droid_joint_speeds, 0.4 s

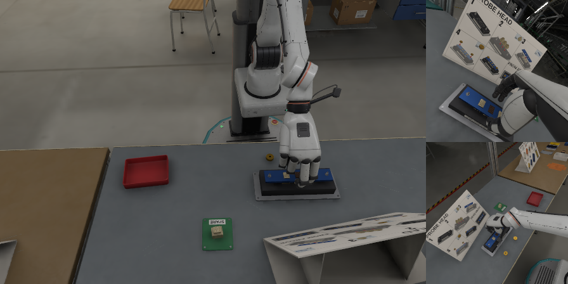R joints 2 2 114 -9 31 -5, 630 1 92, -1 1 -100, 100 -6 -1, 56, tips 21 28 177, 34 104 178, 9 105 178, -14 57 94, -30 56 85. Torso joints 358. Base. Camera 1148 -279 840, -66 2 -75, 7 100 -4

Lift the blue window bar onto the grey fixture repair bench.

[-0.01, 0.04, 0.05, 0.02, -0.12, 0.05, 0.59, 0.000, 0.000, 0.000, 0.000, 0.000, 0.000, 0.000, 0.000, 0.000, 0.000, 0.000, 0.000, 0.000, 0.000, 0.000, 0.000, 0.000, 0.000, 0.000]
